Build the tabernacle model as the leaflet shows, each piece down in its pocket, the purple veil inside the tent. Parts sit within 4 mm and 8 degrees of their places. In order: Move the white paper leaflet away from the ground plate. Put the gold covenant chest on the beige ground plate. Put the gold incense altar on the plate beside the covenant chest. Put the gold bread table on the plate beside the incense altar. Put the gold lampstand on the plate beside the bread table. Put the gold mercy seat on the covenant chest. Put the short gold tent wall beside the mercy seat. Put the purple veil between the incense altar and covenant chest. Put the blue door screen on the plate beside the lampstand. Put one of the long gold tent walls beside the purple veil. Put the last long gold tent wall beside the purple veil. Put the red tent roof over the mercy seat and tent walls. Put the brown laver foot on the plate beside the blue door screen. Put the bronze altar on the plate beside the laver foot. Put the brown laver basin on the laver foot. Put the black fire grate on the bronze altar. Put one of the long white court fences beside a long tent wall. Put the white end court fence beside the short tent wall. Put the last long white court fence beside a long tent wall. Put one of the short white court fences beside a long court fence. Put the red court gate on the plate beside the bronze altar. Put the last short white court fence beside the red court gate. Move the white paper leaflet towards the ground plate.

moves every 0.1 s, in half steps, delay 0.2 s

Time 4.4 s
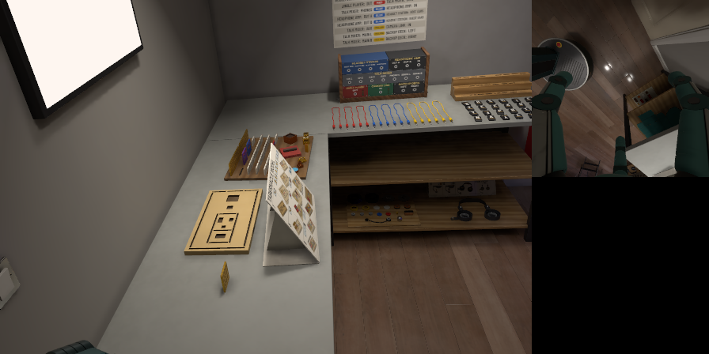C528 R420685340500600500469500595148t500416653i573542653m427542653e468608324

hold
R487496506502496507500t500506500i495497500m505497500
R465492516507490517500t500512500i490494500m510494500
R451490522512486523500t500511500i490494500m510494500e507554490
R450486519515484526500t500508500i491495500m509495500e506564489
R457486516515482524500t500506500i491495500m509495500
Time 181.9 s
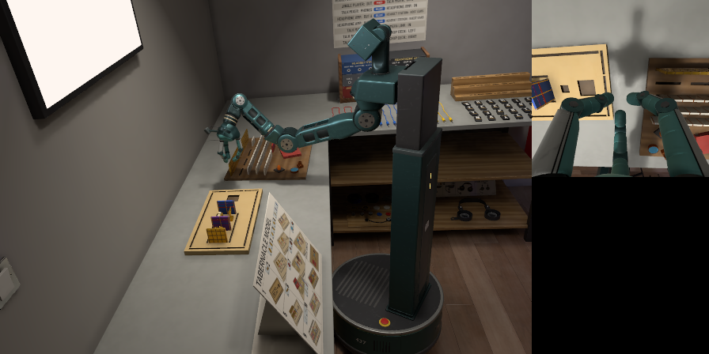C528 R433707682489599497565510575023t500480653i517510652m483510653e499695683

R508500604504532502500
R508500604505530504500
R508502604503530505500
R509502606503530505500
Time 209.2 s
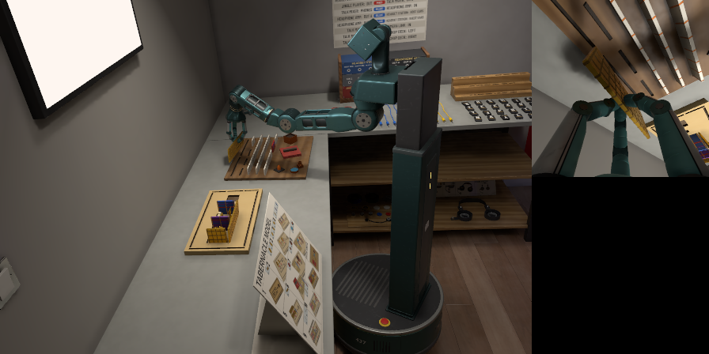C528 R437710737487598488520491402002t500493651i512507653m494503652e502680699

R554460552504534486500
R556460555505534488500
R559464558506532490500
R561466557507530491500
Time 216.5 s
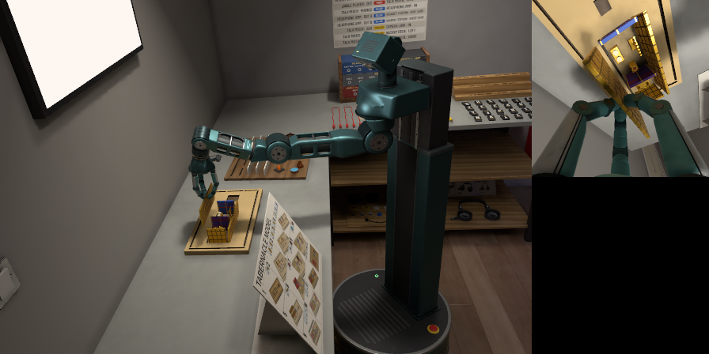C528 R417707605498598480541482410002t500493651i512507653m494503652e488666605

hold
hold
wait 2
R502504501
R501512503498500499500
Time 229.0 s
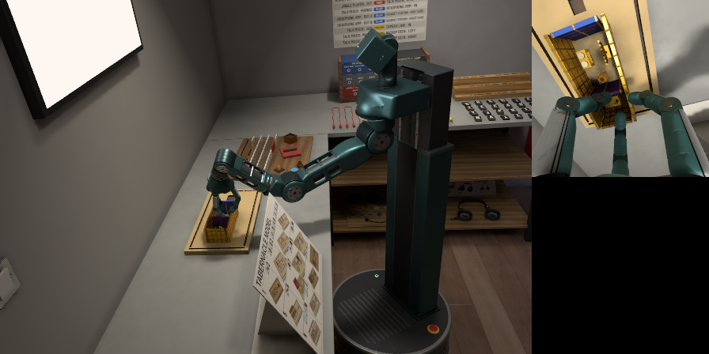C528 R435718595501600500559500419029t500476652i519511651m480511651e497699593

R523494608500508498500
R525494606500508498500
R524494604502508500500
R524494604504508500500
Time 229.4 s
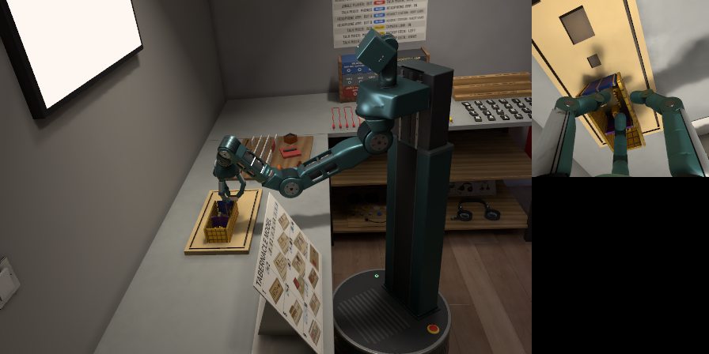C528 R439716619503600500554499416034t500474653i522513652m478513652e496703606

R529494605502510500500
R533496605502510500500
R536496602500510498500
R538496600500510498500
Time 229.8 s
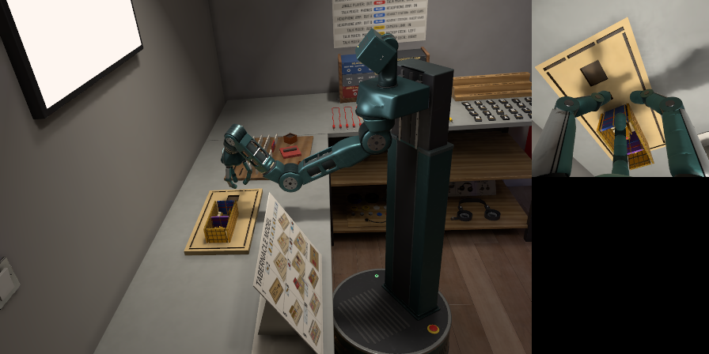C528 R445715641503600501549499413034t500474653i522513652m478513652e497704620

R538496600500510500500
R540498600502510500500
R542498600502510500500
R542498600500510500500
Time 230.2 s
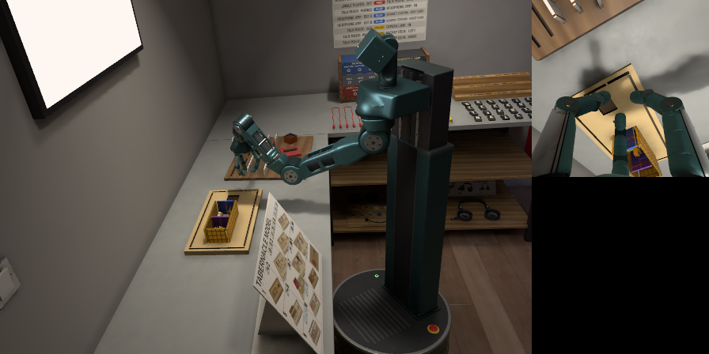C528 R453714664504600500542499409034t500474653i522513652m478513652e501705634

R544498599500510500500
R548500599502510500500
R550500597502510502500
R550502595500510502500
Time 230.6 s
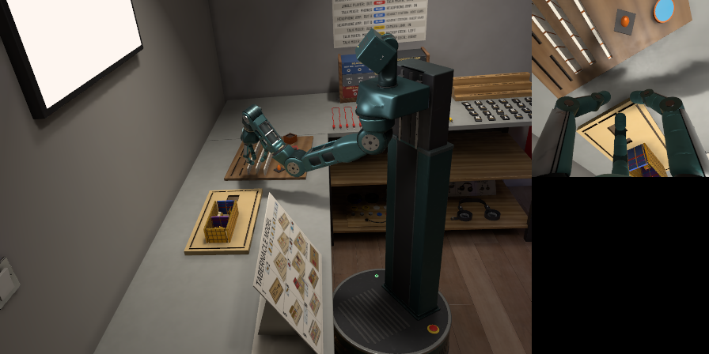C528 R463714686504600500535499406034t500474653i522513652m478513652e506704647

R552502595500508502500
R552504595500508502500
R553508592500508502500
R557510592502508502500
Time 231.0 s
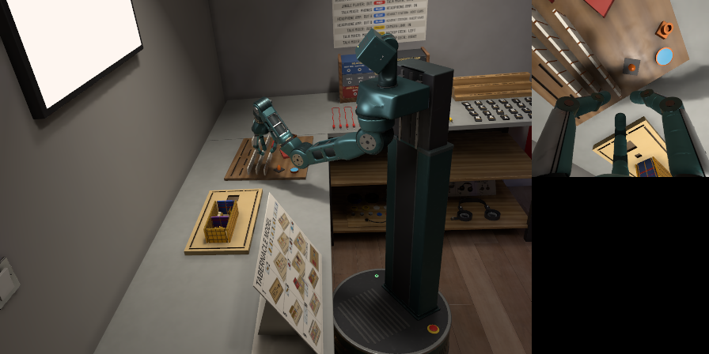C528 R473714707503600500528499404035t500474653i522513652m478513652e513702660

R557512590502508502500
R559516590500508502500
R559524588500506502500
R556532580502506504500
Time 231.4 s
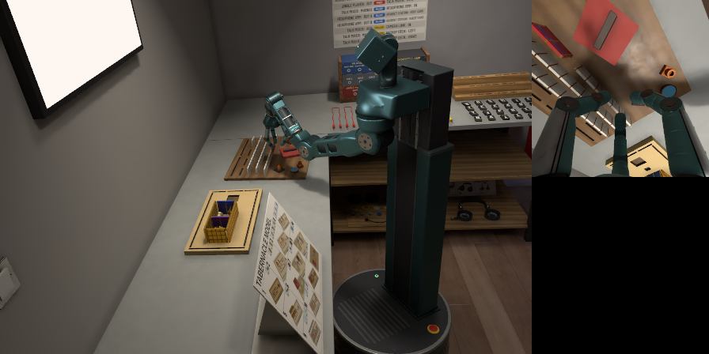C528 R485717727502600500522499403035t500474653i522513652m478513652e522700670

R546536561
R531536541500502502500
R514528518
R505518505
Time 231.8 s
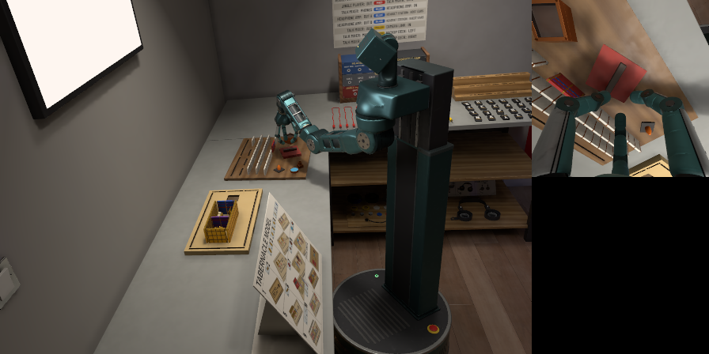C528 R497723744501600500518500402035t500474653i522513652m478513652e531698678

R500510502502502500500
R500504502
hold
hold
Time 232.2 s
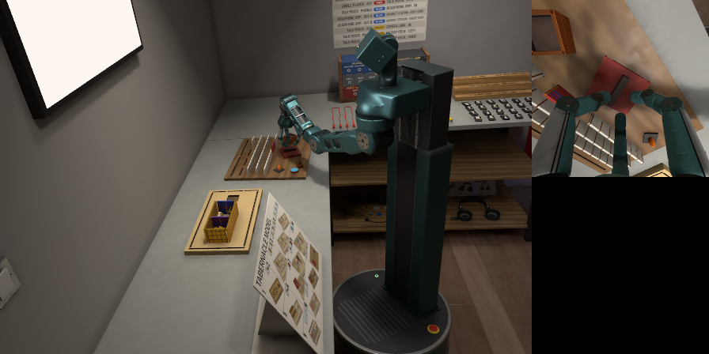C528 R499728746500600500518500402035t500474653i522513652m478513652e533699679

hold
R500508498
R500516498
R500522500
R500526500
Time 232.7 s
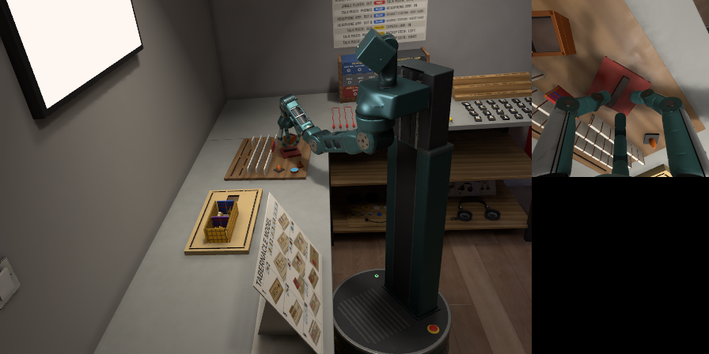C528 R499728746500600500517500401035t500474653i522513652m478513652e533700678

R500524500
R500516500
R500512500
R502508500
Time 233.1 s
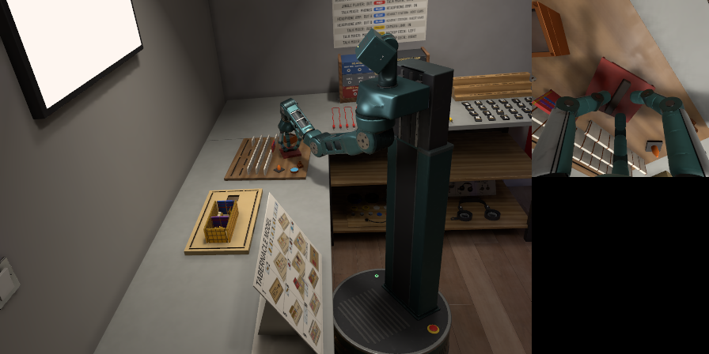C528 R499733746500600500517500401035t500474653i522513652m478513652e533702677

R502504500
hold
hold
Rt500503500i498499501m501499501
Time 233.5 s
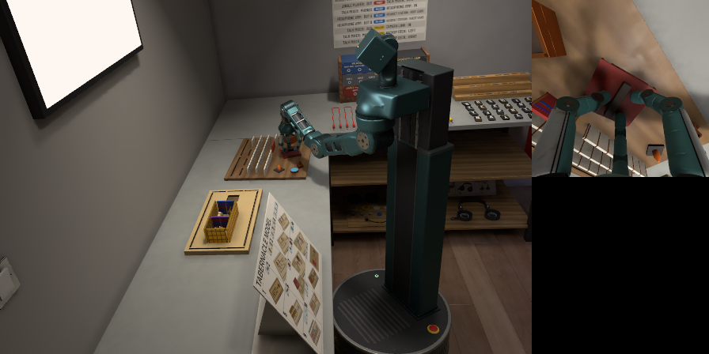C528 R499735746500600500517500401035t500474653i522513652m478513652e534703677

Rt500505500i496498501m503498501
Rt500505500i496497500m504498500
Rt500505500i494497500m505497500
Rt500505500i495497500m505497500
Rt500505500i495497500m505497500
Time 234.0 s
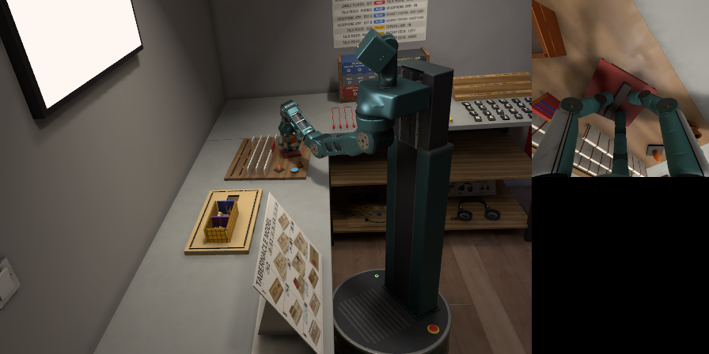C528 R499735746500600500517500401026t500479653i519511653m481511653e534703677

Rt500500499i499499499m505497499
Rt500500499m506497499
Rm506497499
Ri499499499m501499499
Rt500506498i494497498m505497497
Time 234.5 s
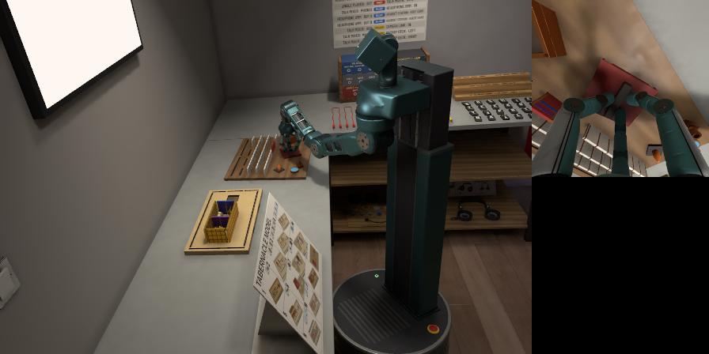C528 R499735746500600500517500401020t500480653i516509653m486508653e534703677

Rt500510496i489494495m510494494
Rt500512495i487493494m513492493
Rm511493493
Ri492495495m509494494
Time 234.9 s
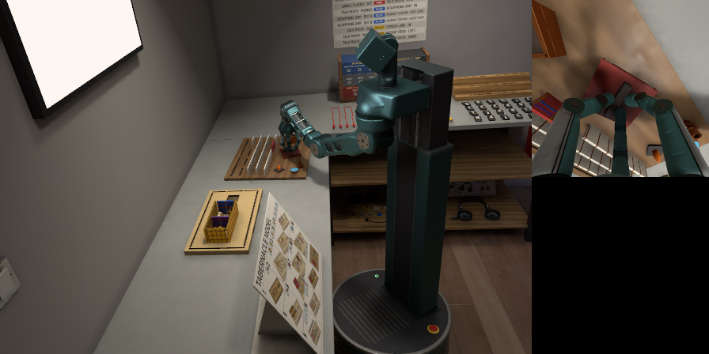C528 R499735746500600500517500401016t500481653i513507652m488507652e534703677

Rm508494495
Ri493495496m507495496
Ri494495496m507494496
R500492500i494495496m507494495
R500486500i494495496m507494495
R500482500t500512494i494494496m506493496
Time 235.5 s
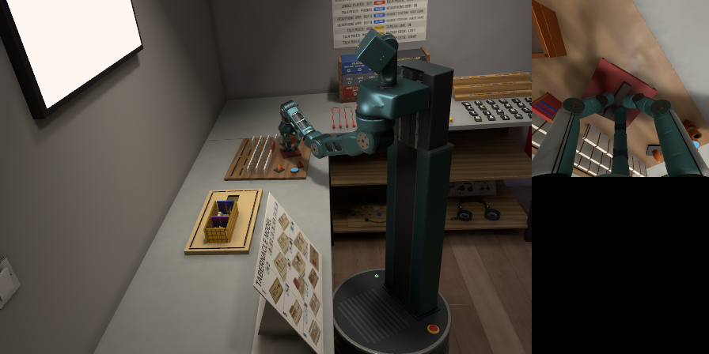C528 R499735746500600500517500401012t500480653i510506651m490506651e534703677

R500482498i495494496m506493496
R500482498i495494496m506493496
R500486500i495494496m505493496
Ri495494497m505493496
